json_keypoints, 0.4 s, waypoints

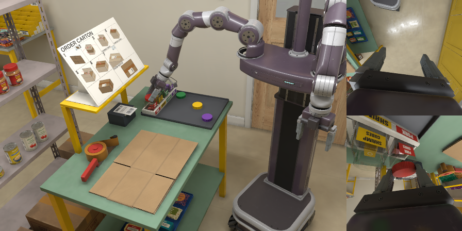R 336 -658 113, 52 -32 -79, 53 85 1, 58. L 399 302 304, 0 0 -100, 0 100 0, 94. Base. Camera 1380 639 1080, -57 -61 -56, -69 72 -8
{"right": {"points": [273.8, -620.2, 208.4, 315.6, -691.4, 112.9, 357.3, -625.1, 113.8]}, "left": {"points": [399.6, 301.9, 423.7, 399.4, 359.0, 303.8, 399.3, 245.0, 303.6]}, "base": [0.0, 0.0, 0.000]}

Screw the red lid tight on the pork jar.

{"right": {"points": [301.3, -593.0, 207.2, 304.1, -674.4, 112.0, 367.9, -640.9, 112.5]}, "left": {"points": [399.7, 302.6, 423.4, 399.6, 359.5, 303.4, 399.6, 245.5, 303.5]}}
